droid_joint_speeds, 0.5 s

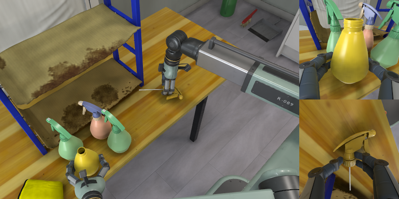R joints -10 90 152 7 -85 -136, 627 -35 40, 6 14 -99, -83 55 3, 26, tips 0 -22 145, 12 20 146, -12 22 147. L joints 47 74 43 75 -67 -10, 561 404 66, 86 -38 -34, -40 -91 0, 75, tips 0 49 146, 12 -44 147, -12 -43 146. Torso joints 522. Camera 140 487 874, 46 -41 -79, -68 -73 -2

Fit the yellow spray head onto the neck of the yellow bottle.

[-0.01, 0.14, -0.016, 0.00, -0.13, 0.03, 0.91, 0.000, 0.000, 0.000, 0.000, 0.000, 0.000, 0.000, 0.000, 0.000, 0.01, 0.01, -0.003, -0.01, -0.01, 0.01, 0.52, 0.000, 0.000, 0.000, 0.000, 0.000, 0.000, 0.000, 0.000, 0.000, 0.000]
